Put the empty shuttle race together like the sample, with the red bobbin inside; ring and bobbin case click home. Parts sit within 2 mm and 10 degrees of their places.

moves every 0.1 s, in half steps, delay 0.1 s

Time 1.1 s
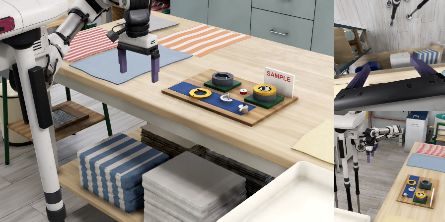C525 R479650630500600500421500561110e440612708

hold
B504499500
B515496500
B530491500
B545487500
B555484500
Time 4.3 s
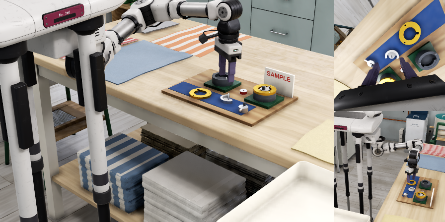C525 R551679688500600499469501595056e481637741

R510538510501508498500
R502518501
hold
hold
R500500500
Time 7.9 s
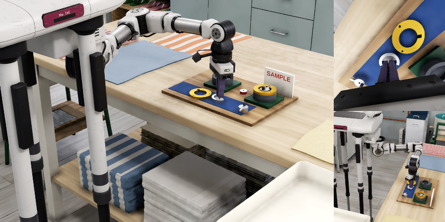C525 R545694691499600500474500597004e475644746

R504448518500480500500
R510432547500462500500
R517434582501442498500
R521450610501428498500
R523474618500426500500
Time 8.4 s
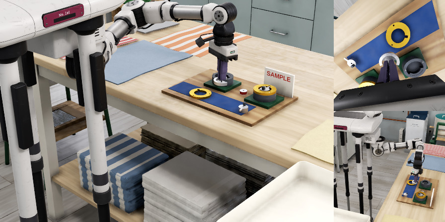C525 R548680705500600500440500580004e470636747

R523490614500436500500
R517504589501454498500
R510516554501472498500
R503520522501488498500
R502512507
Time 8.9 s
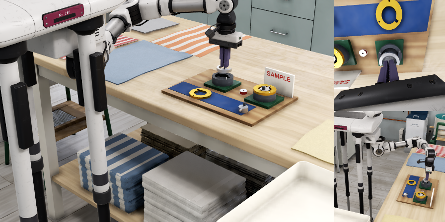C525 R551681724500600499416500554004e466636748

hold
R500500500500500500500
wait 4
R495504494500498500500
R490506490
R490506493500498500500
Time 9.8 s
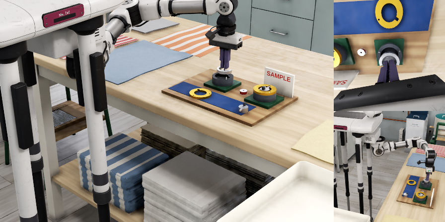C525 R551682723500600500415500553004e466636749

hold
R500500500
hold
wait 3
R500502500
R500504500
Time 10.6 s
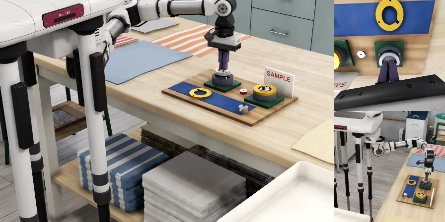C525 R550682723500600500415500553004e465636749

R500508500
R500510500
R500512500
R498512499
R498512499
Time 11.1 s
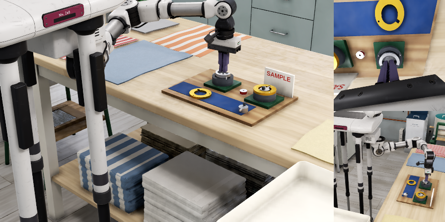C525 R550685723500600500415500553004e465638749

R500512500
R502512501
R502512501
R500510500
hold
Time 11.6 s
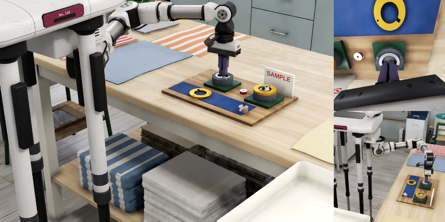C525 R550688723500600500415501553004e465639749

hold
hold
R499500502500500500510
hold
hold
hold
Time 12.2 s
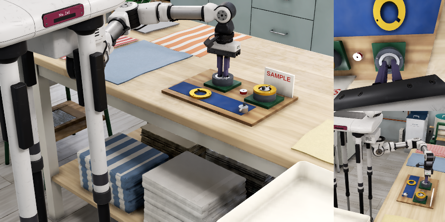C525 R550688723501600500415501553014e465639749

R500492500
R501476498
R510462490500490500526
R527458470500474500500
R547466445500454500500
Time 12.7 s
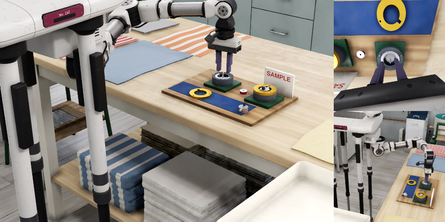C525 R552682721500600500411501546040e467636748

R566484427500436500500
R568508424500430500500
R557534435500436500500
R539548457501452498500
R518546479501472498500
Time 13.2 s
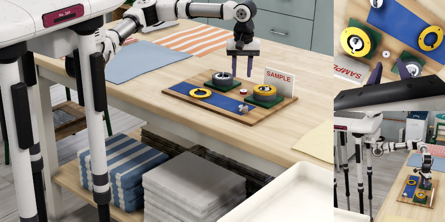C525 R566685705500600500400500496040e484634739

R506530492501488498500
R500514500500496500500
hold
hold
R500500500
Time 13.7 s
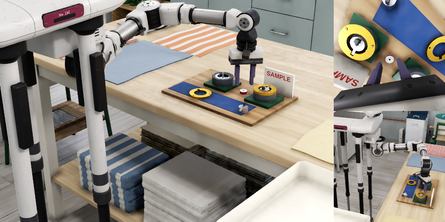C525 R567689704500600500400500490040e485636739

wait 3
R499514502500500500497
R499526502500500500497
R499532502
R499530502
R499522502
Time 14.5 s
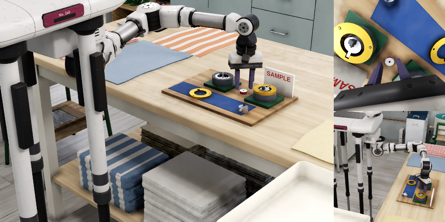C525 R567695704500600500400500490037e485638740

R500514500
R500506500
hold
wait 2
R500500500500500500480
hold
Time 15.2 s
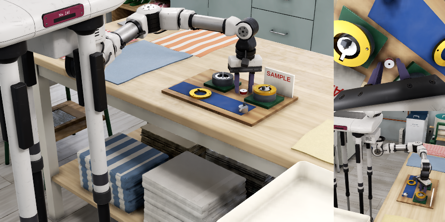C525 R567697704500600500400500490037e485639740

hold
hold
hold
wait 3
R500490500500500500492
R500476500
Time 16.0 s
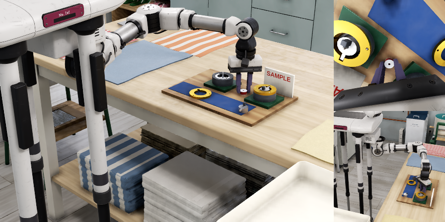C525 R567697704500600500400500490025e485639740

R491458509
R477444525
R459440547e453478523
R443442565
R438458571
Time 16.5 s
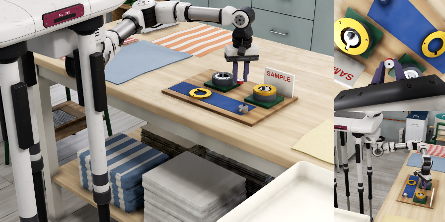C525 R561685710500600500400500490025e476634744

R442472566
R456490550
R474508528
R492516511
R499510502
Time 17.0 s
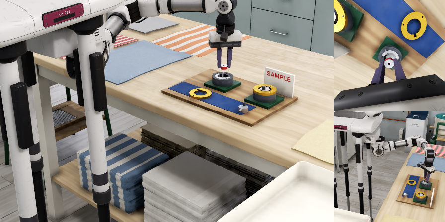C525 R550681723500600500400500490025e465633748

hold
hold
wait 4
R500502500
R499504502
R499506502
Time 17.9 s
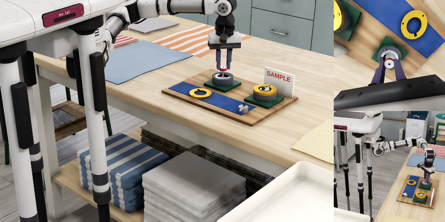C525 R550682723500600500400500490025e465633748

R500510500
R500512500
R500514500
R500512500
R498512499
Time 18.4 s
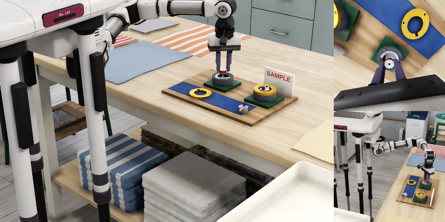C525 R550685723500600500400500490025e465635749

R498512499
R500512500
R500512500
R500512500
R500510500
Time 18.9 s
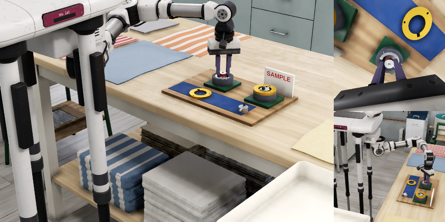C525 R550688723500600500400500490025e465636749

R500506500
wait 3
R500500500500500500510
R500500500500500500508
hold
hold
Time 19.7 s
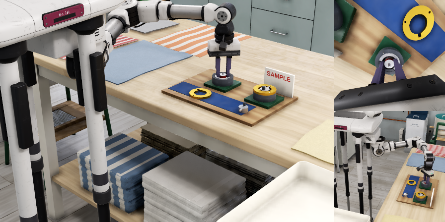C525 R550689723500600500400500490025e465636749

hold
hold
R500492500
R500474500
R491462491500500500540
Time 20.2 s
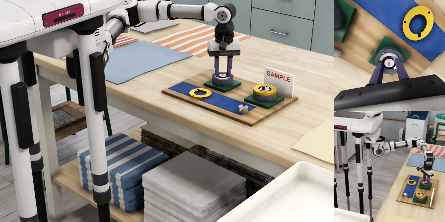C525 R550687723500600500400500490033e465635749

R471462472500500500540
R447474447500500500540
R425492426500500500540
R419508418499500502540
R424524425499500502528
